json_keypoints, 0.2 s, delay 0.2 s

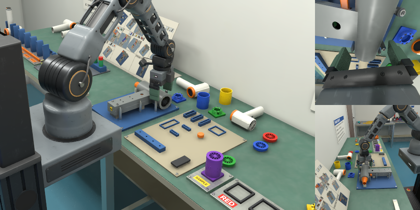R 531 62 73, 2 0 -100, 97 24 2, 93. Base. Camera -518 -900 787, 64 60 -48, 70 -72 4
{"arm": {"points": [528.6, 62.1, 192.9, 476.0, 48.3, 71.9, 585.6, 75.9, 73.9]}, "base": [0.0, 0.0, 0.000]}

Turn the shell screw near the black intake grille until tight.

{"arm": {"points": [514.0, 71.7, 191.9, 461.5, 57.8, 70.9, 571.1, 85.4, 72.9]}, "base": [0.2, 0.0, 0.001]}
